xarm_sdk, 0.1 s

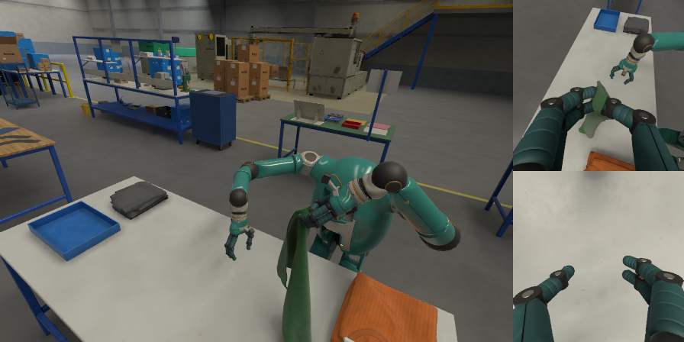R 571 -168 163, 9 18 -98, 100 0 9, 70, tips 0 -44 146, 12 43 147, -12 43 147. L 584 105 501, 32 -65 -69, -90 -44 0, 0, tips 0 5 142, 12 -9 145, -12 -8 145. Base. Camera 1074 386 909, -64 -62 -45, -71 70 5
right.set_servo_cartesian([571.0, -168.1, 163.1, 174.8, -10.4, 90.7])
right.set_gripper_position(470)
right.move_thumb(0.0, -44.0, 145.5)
right.move_index(11.5, 42.7, 147.1)
right.move_middle(-11.5, 42.9, 146.9)
left.set_servo_cartesian([583.6, 104.9, 500.8, -179.8, -46.3, -64.1])
left.set_gripper_position(0)
left.move_thumb(0.0, 5.2, 141.7)
left.move_index(11.5, -9.4, 144.8)
left.move_middle(-11.5, -8.3, 144.8)
base.move(0.0, 0.0, 0.0)

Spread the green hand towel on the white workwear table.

right.set_servo_cartesian([571.3, -168.2, 164.1, 174.7, -10.4, 90.7])
right.set_gripper_position(473)
right.move_thumb(0.0, -44.3, 145.5)
right.move_index(11.5, 43.1, 147.1)
right.move_middle(-11.5, 43.2, 146.9)
left.set_servo_cartesian([560.1, 87.7, 524.9, -180.1, -46.8, -67.9])
left.move_thumb(0.0, -16.0, 128.3)
left.move_index(11.5, 9.5, 135.5)
left.move_middle(-11.5, 10.5, 134.9)
base.move(0.0, 0.2, 0.0)
